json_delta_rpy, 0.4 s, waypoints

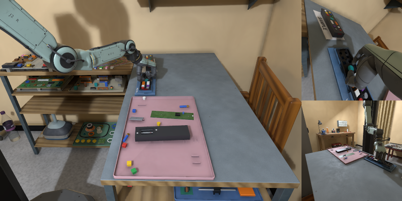R 634 422 827, 2 2 -100, 90 44 2, 14, tips 22 33 128, 23 79 131, 8 52 89, -14 48 79. Camera 433 -659 1359, 17 84 -52, 98 -22 -3

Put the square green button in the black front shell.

{"arm": {"position": {"x": -7.9, "y": -30.0, "z": 19.9}, "rotation": {"roll": 0.0, "pitch": 0.0, "yaw": -0.5}, "grip": 0.05, "thumb": {"thumb_x": 0.0, "thumb_y": 5.0, "thumb_z": 0.0}, "index": {"index_x": 0.0, "index_y": -5.0, "index_z": 0.0}, "middle": {"middle_x": 0.0, "middle_y": 0.1, "middle_z": 0.2}, "ring": {"ring_x": 0.0, "ring_y": 0.0, "ring_z": -0.3}}}
